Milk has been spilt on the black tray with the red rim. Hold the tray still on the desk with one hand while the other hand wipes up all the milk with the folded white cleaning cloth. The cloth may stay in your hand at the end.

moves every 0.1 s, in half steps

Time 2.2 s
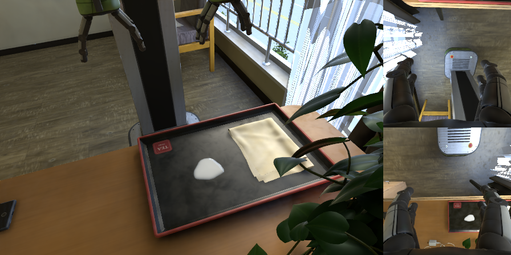C542 R444561396500600500596500530126t518426647i518574647m482574647r482426647e407526458 L519567427500600500404500470126t518574647i518426647m482426647r482574647e498528497

R499500502 L499500502t500499500i500501500m500501500r500499500
R504502495498498499500t500506500i500494500m500494500r500506500 L502500490498500499500t500494500i500506500m500506500r500494500
R512504483496494498500t500512500i500489500m500489500r500511500 L507500475t500489500i500512500m500512500r500488500
R523508468495490496500t500511500i500489500m500489500r500511500 L512500453496500498500t500489500i500511500m500511500r500489500
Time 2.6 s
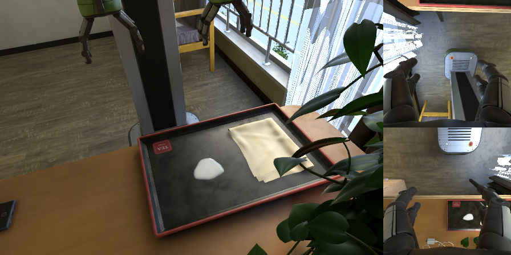C542 R445561394500600499595500532118t518433647i518567647m482567647r482433647e408527456 L519568425500600499404500470118t518567647i518433647m482433647r482567647e499528495

R532514457493486495500t500509499i500490499m500490499r500510499 L518502434492500499500t500491500i500511500m500511500r500489500
R537518451492486494500t500506500i500489500m500489500r500511500 L520504424490500498500t500494500i500511500m500511500r500489500
R537522451490484493500t500505500i500489500m500489500r500511500 L522506420491500496500t500495500i500511500m500511500r500489500
R536524452491484492500t500505500i500488500m500488500r500512500e518528469 L521508422491500496500t500495500i500511500m500511500r500489500e509506465
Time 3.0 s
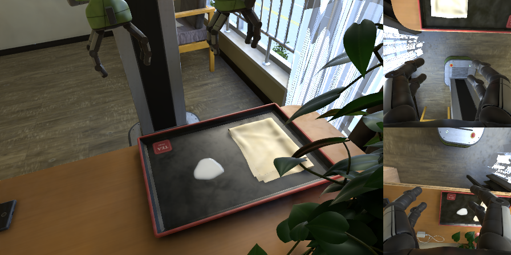C542 R453565384504600494591498542094t518443647i518553647m482553647r482447647e413533448 L524569408502600495405500470094t518557647i518447647m482447647r482553647e502530482

R535524454491484492500t500507500i500489500m500489500r500511500e509510484 L520510424488500497500t500493500i500511500m500511500r500489500e516512444
R534526456489484491500t500508500i500489500m500489500r500511500 L519512426488500497500t500492500i500510500m500510500r500490500
R534530456488484493500t500508500i500495500m500495500r500505500 L520516424489500495500t500491500i500504500m500504500r500496500
R532534457488484493500t500509500i500495500m500495500r500505500 L519522426491500496500t500491500i500504500m500504500r500496500
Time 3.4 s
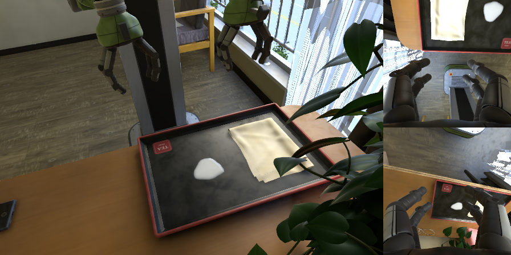C542 R462572372511599488584497554071t518454647i518541647m482541647r482459647e417536442 L529573389504599487405500470071t518546647i518459647m482459647r482541647e506532470

R531538459491484492500t500509500 L519526426490500498500t500496500i500501500m500501500r500499500
R530540461491484492500t500502500i500491499m500491499r500509499 L519528427488500497500t500494499i500517497m500517497r500483497
R528542462488486493500t500514497i500474494m500474494r500526494 L519532432489500495500t500498500i500501500m500501500r500499500
R526546466488484493500t500504500i500496500m500496500r500504500 L518538434489502495500t500491499i500509499m500509499r500491499
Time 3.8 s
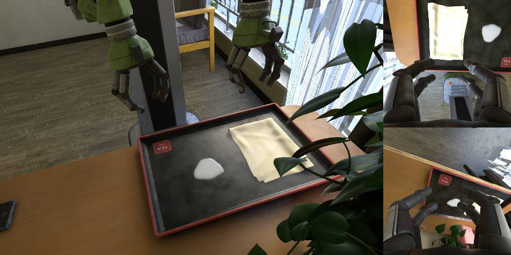C542 R468581364517597484578497562051t518462646i518529645m482529645r482471645e419540438 L533579375506598483405500470056t518540646i518468646m482468646r482532646e509534459

R524548469491484492500t500500501i500509501m500509501r500491501 L517542436488502497500t500499500i500493501m500493501r500507501
R522552470491484492500t500495501 L516548439488500497500
R519556471489484491500 L516554444488500497500
R517554477490486493500 L513554451489500495500
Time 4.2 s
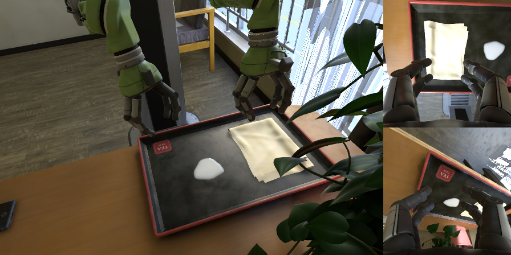C542 R474593356525595480568497573059t518462647i518537646m482537646r482463646e420543435 L537591359507597476404500471061t518539646i518461647m482461647r482539647e511535450

R512548481492488494500 L511550461491500496500
R510538487492490494500 L508544471491500496500
R506530492493492495500 L506534481
R503518497 L504520491494500499500
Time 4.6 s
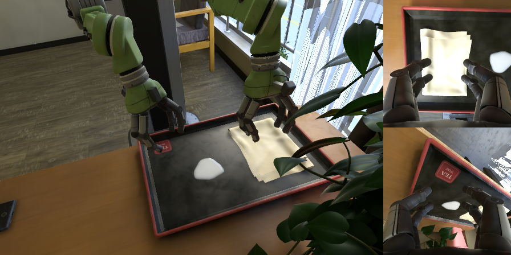C542 R476601353529593478563499578060t518462646i518538646m482538646r482462646e420545434 L539599353509595472404500471062t518539646i518461647m482461647r482539647e512536446

R500506500 L502508496
L499502502498500499500
hold
hold
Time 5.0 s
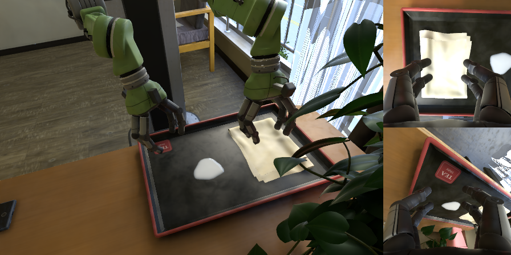C542 R476602353530593478563499578060t518462646i518538646m482538646r482462646e420546434 L539600353509595470404500471062t518539646i518461647m482461647r482539647e512537446

R499500502
hold
L498498504
hold
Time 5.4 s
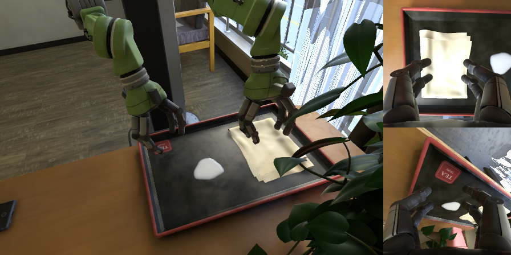C542 R476602353530593478563499578060t518462646i518538646m482538646r482462646e420546435 L539600353509595470404500471062t518539646i518461647m482461647r482539647e512537446

hold
L501498503
R500504500498498499500 L505502509
R501514498 L507510514500502500500
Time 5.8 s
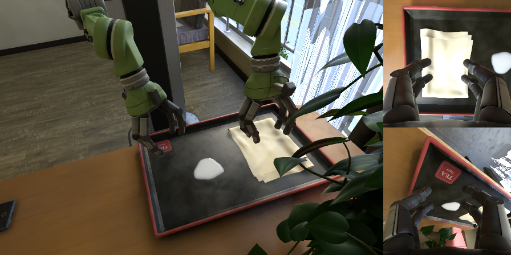C542 R476603353530593477562499578060t518462646i518538646m482538646r482462646e420546435 L539601354509595470404500471062t518539646i518461647m482461647r482539647e512537447

R500524500 L506526511500506500500
R500528500 L502540505500506500500
R499524502 L501536503500504500500
R499514502 L499522502500504500500
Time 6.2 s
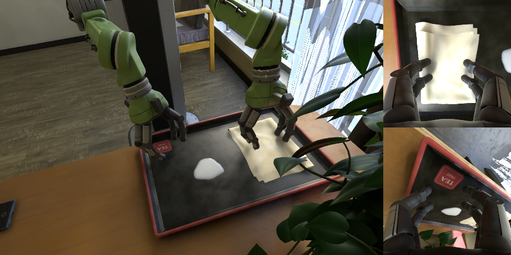C542 R477608352530593477562499578060t518462647i518538646m482538646r482462646e420547434 L540608355508595470403500475062t518539646i518461647m482461647r482539647e513539447

R499508502 L498510504
hold
hold
hold
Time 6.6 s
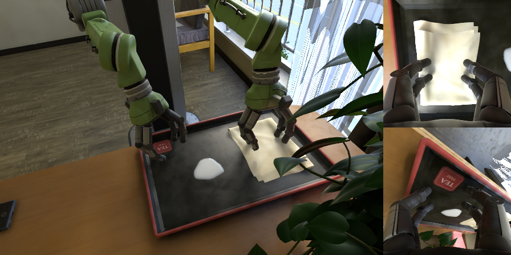C542 R477609352530593477562499578060t518462646i518538646m482538646r482462646e420547434 L540609355508595470403500475062t518539646i518461647m482461647r482539647e513539447

R499498502
hold
hold
R498496504
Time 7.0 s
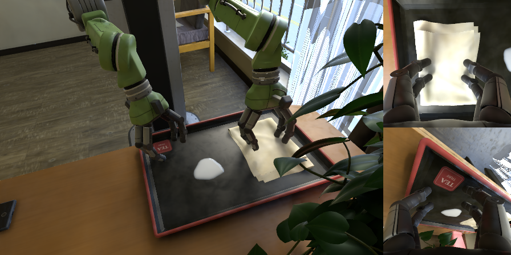C542 R477609352530593477563499578060t518462646i518538646m482538646r482462646e420547434 L540609355508595470403500475062t518539646i518461647m482461647r482539647e513539447

hold
hold
hold
R499500502 L500500500
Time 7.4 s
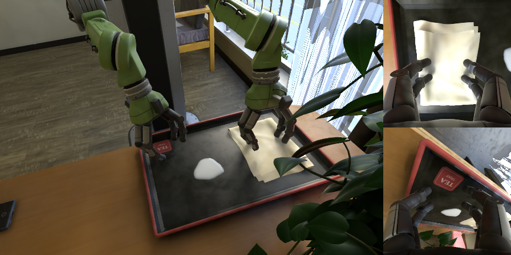C542 R477609353530593477562499578060t518462646i518538646m482538646r482462646e420547435 L540609355508595470403500475062t518539646i518461647m482461647r482539647e513539447

R500504500 L500504500
R500506500 L498506499
R501506498 L498506499
hold
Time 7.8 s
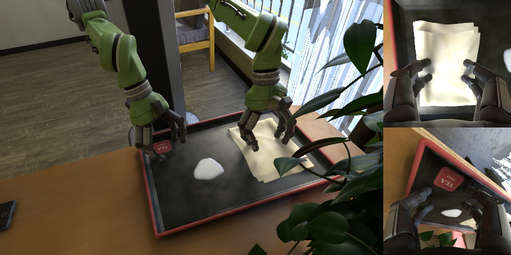C542 R477609352530593477563499578059t518462646i518538646m482538646r482462646e420547434 L540609354508595470403500475062t518539646i518461647m482461647r482539646e513539447

R502506501
hold
Ri500500501 Lm500501500
hold
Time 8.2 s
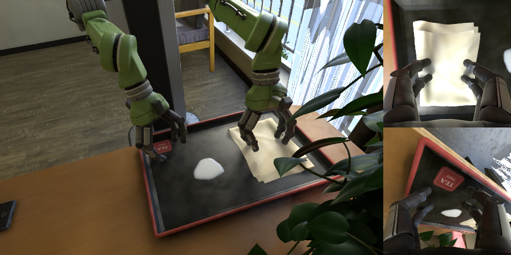C542 R477609352530593477563499578059t518462646i518538646m482538646r482462646e421547434 L540609354508595470403500475062t518539646i518461647m482461646r482539646e513539446

Ri500501501 Lt500495500i500505500m500505500r500495500
hold
Rt500500501 Lt500495500i500505500m500505500r500495500
Lt500495500i500505500m500505500r500495500
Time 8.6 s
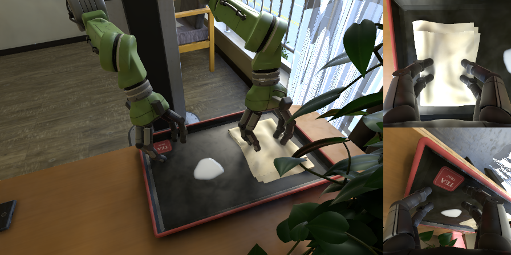C542 R477609352530593477563499578059t518462647i518538646m482538646r482462646e421547434 L540609354508595470403500475052t518533647i518466647m482464646r482535646e513539446

Ri500501501 L500506504t500495500i500505500m500505500r500495500
Lt500495500i500505500m500505500r500495500
R499508502t500499500 Lt500495500i500505500m500505500r500495500
Lt500495500i500505500m500505500r500495500
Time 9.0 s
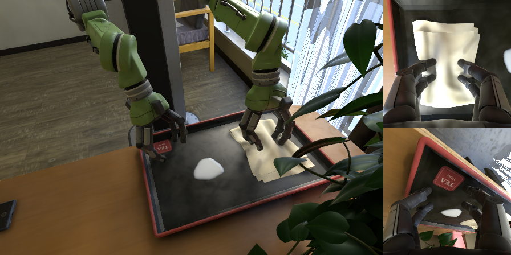C542 R477609352530593477563499578060t518462647i518538647m482538646r482462646e421547434 L540609354508595470403500475039t518527647i518472647m482469646r482531646e513539446

Lt500495500i500505500m500505500
Lt500495500i500505500m500504500r500496500
Lt500495500i500505500m500504500r500496500
Lt500495500i500505500m500504500r500496500
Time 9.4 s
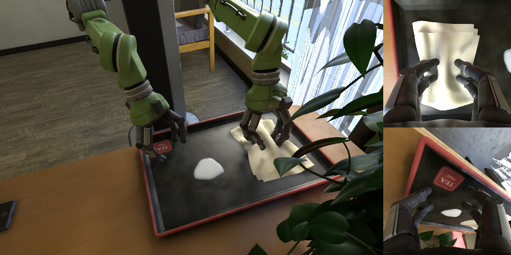C542 R477609352530593477563499578060t518462647i518538647m482538646r482462646e421547434 L540609354508595470403500475027t518520647i518478647m482473646r482527646e513539446

Lt500495500i500505500m500504500r500496500
R499506502 Lt500495500i500505500m500504500r500496500
Rt500499500 Lt500495500i500505500m500504500r500496500
R499508502 Lt500495500i500506500m500504501r500496501
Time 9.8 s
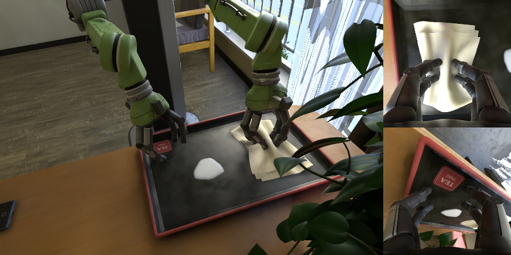C542 R477609352530593477563499578060t518462647i518538647m482538646r482462646e421547434 L540609354508595470403500475014t518514647i518484647m482477646r482523646e513539446

Lt500495500i500506500m500504501r500496501
Ri500501500 Lt500495500i500506499m500504500r500496500
L499508502t500495500i500506500m500505500r500495500
L499510502t500495500i500505500m500505500r500495500
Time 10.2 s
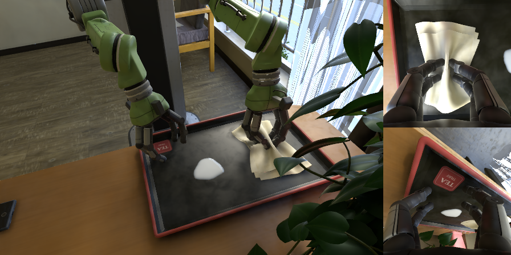C542 R477609352530593477563499578060t518462647i518538646m482538646r482462646e421547434 L540609354508595470403500475004t518509647i518489647m482481646r482518646e513539446

Lt500494499i500506499m500505500r500496500
Lt500493499i500508499m500504500r500496500
L498510504t500498499i500503499m500504501r500496501
Lm500504501
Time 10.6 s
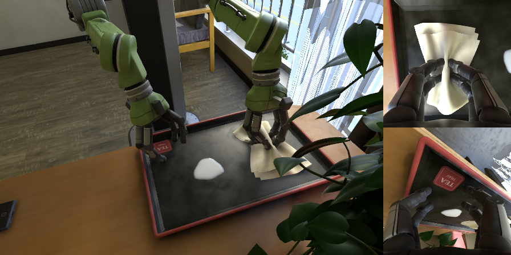C542 R477609352530593477563499578060t518462647i518538646m482538646r482462646e421547434 L540609354508595470403500475004t518508648i518488649m482486646r482514646e513539446

L500512504i500504498m500504501r500496501
Rt500498500 Lm500505500r500495500
Ri500501501 Lm500505500r500495500
R502508501 L498512504m500505500r500495500
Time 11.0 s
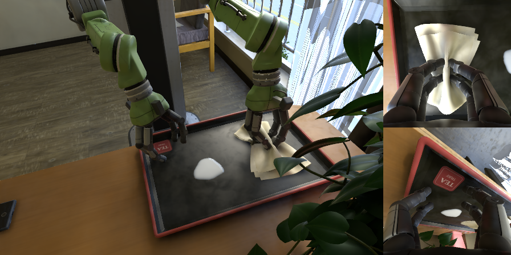C542 R477609352530593477563499578060t518462646i518538646m482538646r482462646e421547434 L540609354508595470403500475004t518508648i518489648m482490647r482510647e514539446

Lt500497499i500505498m500502499r500498499
R499508502 Lt500484492i500524488m500520490r500480490
Lt500472483i500540474m500536476r500464476
R499510502500500500500 Lt500465475i500548461m500544465r500456465
Rt500500501
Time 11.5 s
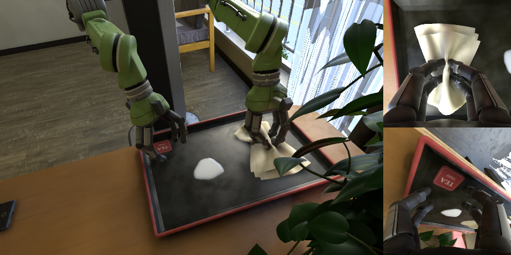C542 R477609352530593477562499578061t518461646i518538647m482538646r482462646e421547433 L540610354508595470403500475000t518507647i518491647m482492645r482508645e513539446

Li500547462
Lm500543467r500457467
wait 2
Re499512502 L487494499499496502500
L474478491498494505500
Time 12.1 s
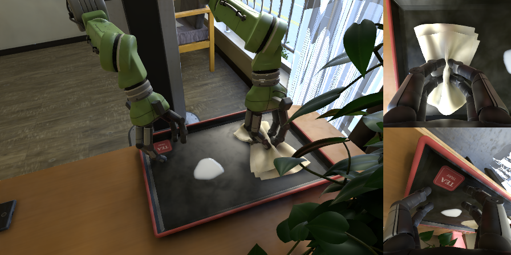C542 R477609352530593477563499578061t518462647i518538647m482538646r482462646e421547433 L539609354507595470403499474000t518507647i518491647m482492645r482508645e513539446

R498508504 L451466477495492511500
L430464465496488514500
Rt500500499 L418476462496486514500
Ri500501500 L415484461494488515500
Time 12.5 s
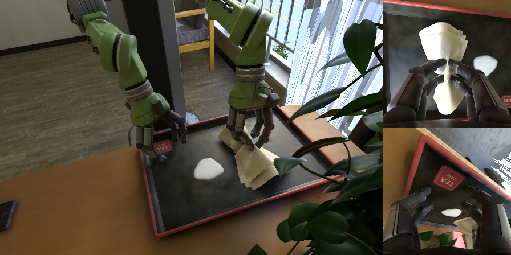C542 R477609352530593477563499578061t518461647i518538647m482538646r482462646e421548434 L526603347502595467406490467000t518507647i518491647m482492645r482508645e510537443

L413498460494488515500
R498508504t501501500 L416508461494488515500
L427518466494488513500
R498508504 L441526474495490511500
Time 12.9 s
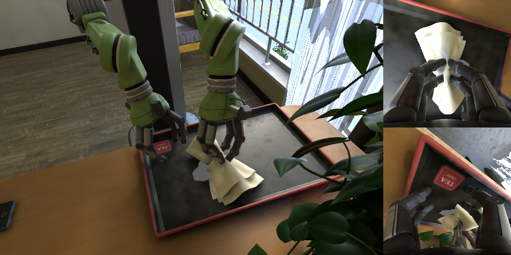C542 R477609352530593477562499578061t519462646i518539646m482538646r482462646e421548434 L509604339496593464410481460000t518507647i518491647m482492645r482509645e504535438

L460530482496492509500
R498510504 L479530493497494507500
Ri500500501 L494520499
Rt500500501 L498512504
